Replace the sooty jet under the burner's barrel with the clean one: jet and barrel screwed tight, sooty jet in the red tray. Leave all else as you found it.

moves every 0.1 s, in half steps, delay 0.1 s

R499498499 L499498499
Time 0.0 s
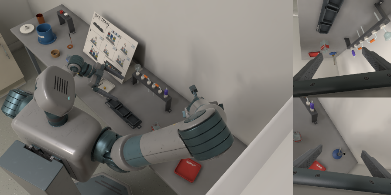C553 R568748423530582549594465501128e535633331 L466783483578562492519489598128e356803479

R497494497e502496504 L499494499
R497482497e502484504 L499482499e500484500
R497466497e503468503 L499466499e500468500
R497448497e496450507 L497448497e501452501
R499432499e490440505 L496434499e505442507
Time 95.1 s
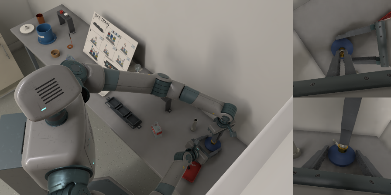C553 R596832428572543554560500420089e501784322 L595822426500600500408500460012e516743457

L497502500500628500500
L497498500500642500500
L497498500500648500500
L500498500500650500500
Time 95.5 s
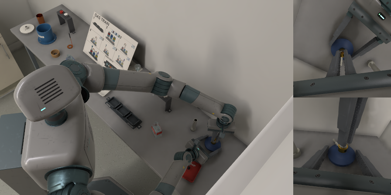C553 R596832428572543554560500420089e501784322 L595822426499600500409499542012e517740459

L500500500500650500500
L500500500500650500500
L499500499501650499500
L500500497500652497500
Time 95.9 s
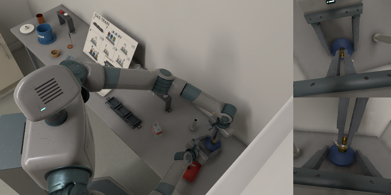C553 R597832428572542554560500420089e501784322 L595822427500600500470499595012e518737460

L500500497499652499500
L500500497500652500500
R496496499500500500500 L501500496500650500500
L500500494500650500500
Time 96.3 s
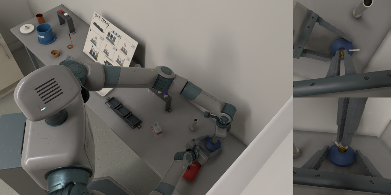C553 R597832428573542554560500420089e501784322 L595822427500600500551500586012e519735461

L500500494500652500500
R494496500 L500500494500652500500
L498500493500652500500
L498500493500650500500
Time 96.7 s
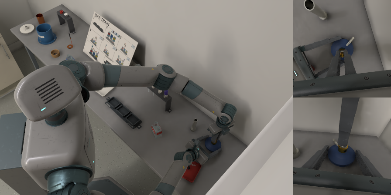C553 R597832427573543554560500420089e501784322 L595822427500600501598500519012e520732461

L495498493500650500500
L495498493499652501500
L495498493499652501500
L495500493499652501500
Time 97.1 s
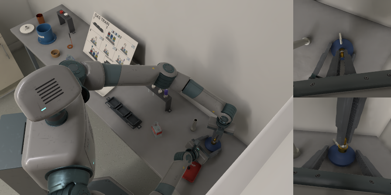C553 R596832427572543554560500420089e501785322 L595822427500600500585500448012e521730462

L495500493500650500500
L494498495501644501500
L494494495501604501500
L496490496501560501500
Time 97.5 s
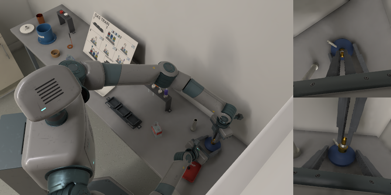C553 R596832428572543554560500420089e501785322 L595822427501600500524500403012e521729462

hold
hold
L494492495499502501500
L494492495
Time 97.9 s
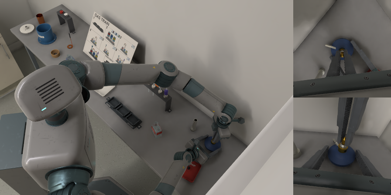C553 R596832428572542554560500420089e501785322 L595822427501600501514501401012e521728462

hold
hold
L496492496499498501510
L496492496499498501509
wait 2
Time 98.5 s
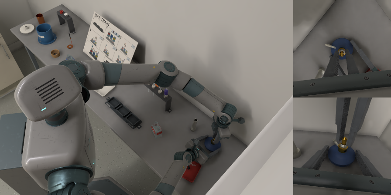C553 R596832428572543554560500420089e501785322 L595821426500600500514500401021e521728462

L497498497500476500500
L497498497500430500500
L497498497500388500500
L499498499501364499500e498518487
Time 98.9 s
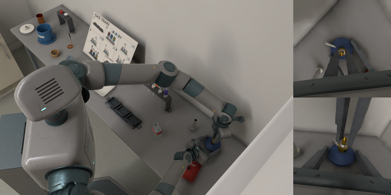C553 R596832428572543554560500420089e501785322 L595821426500600500534500406021e521728462

L497498497501354499500
L496500499500352500500
L496498499500350500500
L497498500500350500500
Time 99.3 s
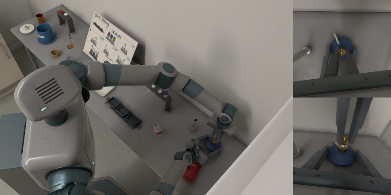C553 R596832428572543554560500420089e501784322 L595821426500600500591500459021e520731461

L499498499501350499500
L497498497501350499500
L497498497501350499500
L497498497500350500500
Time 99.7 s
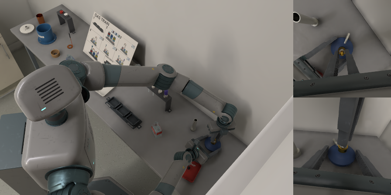C553 R596832428572543554560500420089e501784322 L595822426500600501587500550021e520733461

L499498499499350499500
L497498500501350499500
L496498499501350499500
L496498499501350499500
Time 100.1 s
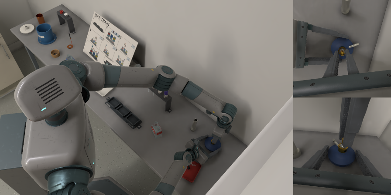C553 R596832428572543554560500420089e501784322 L595822427500600500521500598021e519735461

L497498497501348499500
L497498497500348500500
L497498497500346500500
L497498497500344500500e495524482
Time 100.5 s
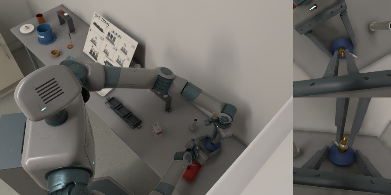C553 R596832428572543554560500420089e501784322 L595822426500600500450500586021e518737460

L499498499501342499500
L497498497501342499500
L496498499501342499500
L499498499501362499500
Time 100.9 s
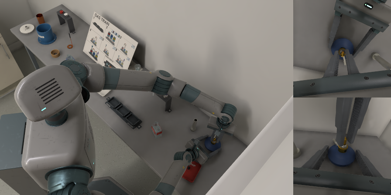C553 R596832428572543554560500420089e501785322 L595822426500600500401500517021e517741459

L497498500500388500479
L497498500500426500500
L499496499500460500500
L497498497
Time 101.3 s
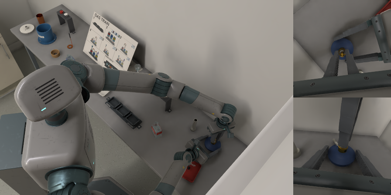C553 R596832428572543554560500420089e501785322 L595822426500600500410500457021e516743458

hold
hold
hold
L496498499500532500500
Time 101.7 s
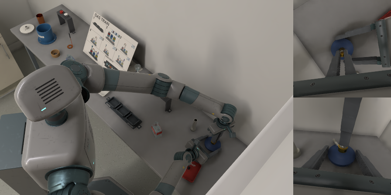C553 R596832428572543554560500420089e501785322 L595822426500600500411500455012e516743457

L496498499500578500500
L497498497500618500500
L499498499500640500500
L499498499500648500500
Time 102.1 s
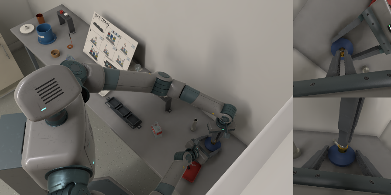C553 R596832428572543554560500420089e501785322 L595822426500600500400500506012e517741458

L499498499500650500500
L499498499500650500500
L499498499500650500500
L499498499500650500500
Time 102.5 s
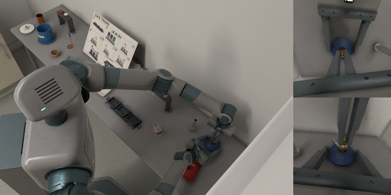C553 R596832428572543554560500420089e501784322 L595822427500600500446500584012e518738460

L500498497500650500500
L500498497500652500500
L500498497500652500500
L500498497500652500500
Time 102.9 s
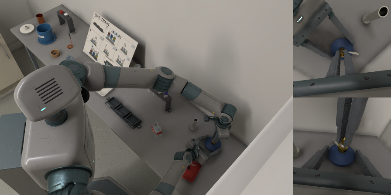C553 R596832428572543554560500420089e501785322 L595822427499600501517500599012e519735460

L500498494499650499500
L500498494500650500500
L500498494500650500500
L500498494500652500500
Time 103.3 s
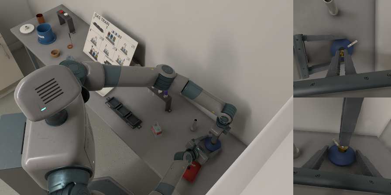C553 R596832428573542554560500420089e501785322 L595822427500600501584500554012e520733461

L498498493499652501500
L497498494499652501500
L497498494499650501500
L497498494499650501500
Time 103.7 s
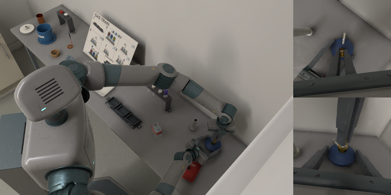C553 R596832428573543554560500420089e501785322 L595822427500600501596500473012e521731461

L497498494500652500500
L497498494500652500500
L497498494500650500500
L496498496500618500500
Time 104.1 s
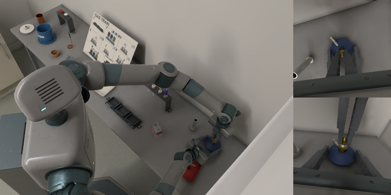C553 R596832428572543554560500420089e501785322 L595822427500600500535500406012e521729462

L496498496500572500500
hold
hold
hold
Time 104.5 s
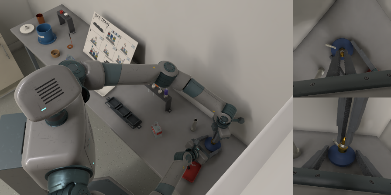C553 R596832428572543554560500420089e501785322 L595822427500600500514500401012e521728462

hold
L496498496500500500510
L496498496500500500509
hold
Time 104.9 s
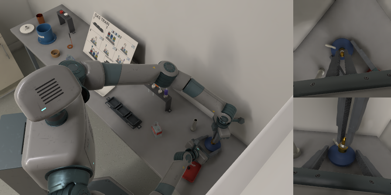C553 R596832428572543554560500420089e501785322 L595822426500600500513500401021e521728462

hold
L497498500500484500500
L497498500500444500500
L497498500500400500500
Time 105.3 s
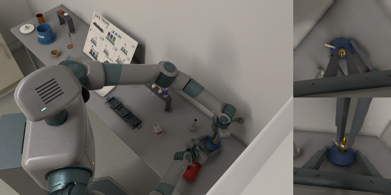C553 R596832428572543554560500420089e501785322 L595822426500600500523500403021e521729462

L497496497500370500500
L497496497500356500500e498518487
L497496497500352500500
L497498500500350500500
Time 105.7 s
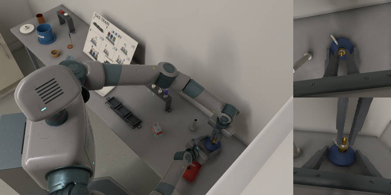C553 R596832428572543554560500420089e501785322 L595822426500600500583500444021e521731461

L499498499500350500500
L499498499501350499500
L497498497501350499500
L497496497501350499500
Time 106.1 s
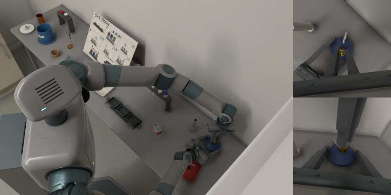C553 R596832428572543554560500420089e501785322 L595822426500600500597500524021e520732461

L496496499500350500500
L496496499500348500500
L499498499501348499500
L499498499501350499500
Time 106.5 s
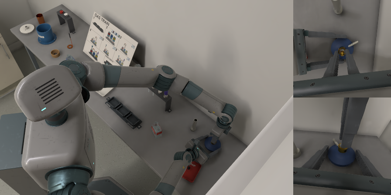C553 R596832428572543554560500420089e501785322 L595822427499600500546500589021e520734460

L497498497501350499500
L496496499501350499500
L497496497501348499500
L497496497501346499500
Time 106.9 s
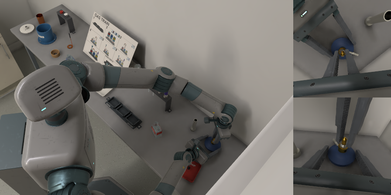C553 R596832428572543554560500420089e501785322 L595822426500600501455499589021e519736460

L497498497500344497500e497522486
L496498499500344500500
L497498497500342500500
L499498499500342500500
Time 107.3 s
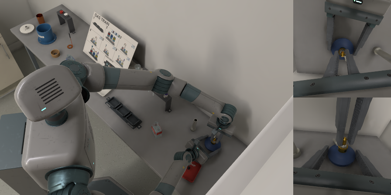C553 R596832428572543554560500420089e501785322 L595822426499600500403500523021e518739459

L497498497501354499500
L497496500501380499500
L496496499501414499479
L497496500500450500500
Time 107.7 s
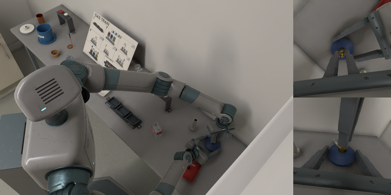C553 R596832428572543554560500420089e501785322 L595822426500600500407500464012e517742458

hold
hold
L499498499500520500500
L497498497500566500500
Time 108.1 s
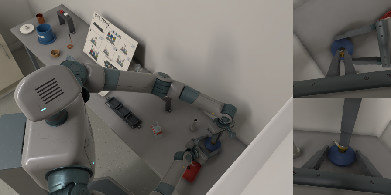C553 R596832428572543554560500420089e501785322 L595822426500600500410500457012e517742458

L497498497500608500500
L499498499500634500500
L499498499500644500500
L499498499500648500500
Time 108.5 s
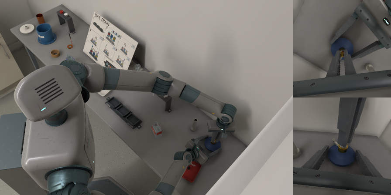C553 R596832428572543554560500420089e501784322 L595822426500600500402499520012e518740459

L499498499500650500500
L499498499500650500500
L499498499500652500500
L499498499500652500500
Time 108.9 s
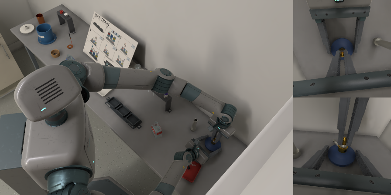C553 R596832428572543554560500420089e501784322 L595822427499600500450499586012e519737460

L500498497500652500500
L500498497500650500500
L500498497500650500500
L498498496499650499500
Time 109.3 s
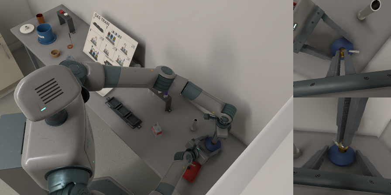C553 R596832428573543554560500420089e501785322 L595822427500600501531499595012e519734461

L500498494499650499500
L500498494500652500500
L500498494500652500500
L498498493500652500500
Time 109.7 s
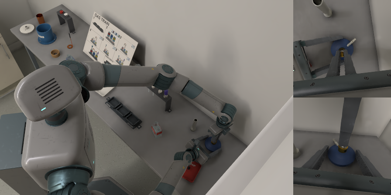C553 R597832428573542554560500420089e501785322 L595822427500600501595500531012e520732461

L497498494500650500500
L497498494499650501500
L497498494499650501500
L497498494500652500500
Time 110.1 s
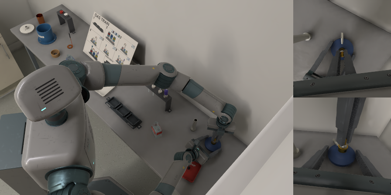C553 R596832428572543554560500420089e501785322 L595822427500600500591500459012e521730461

L497498494500652500500
L497498494500652500500
L496498496501630501500
L496498496501586501500
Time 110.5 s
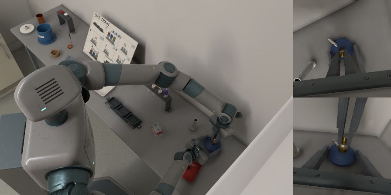C553 R596832428572543554560500420089e501785322 L595822427500600500526500403012e521728461

hold
L496498496500516500500
hold
hold
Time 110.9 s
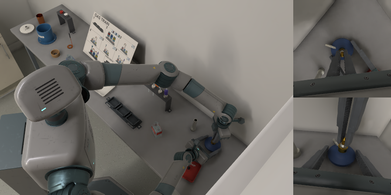C553 R596832428572543554560500420089e501785322 L595822427500600500514500401012e522728461

L496498496500500500510
L496498496500500500509
hold
hold
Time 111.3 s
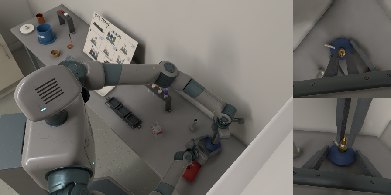C553 R596832428572543554560500420089e501785322 L595822426500600500513500401021e522728461

L497498500500494500500
L497498500500456500500e499512489
L497498500500412500500
L496498499500376500500
L497496497500358500500
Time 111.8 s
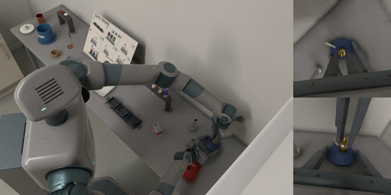C553 R596832428572543554560500420089e501784322 L595823426500600500549500413021e521730461

L499496499501352499500
L499496499501350499500
L496498499500350500500
L496498499500350500500
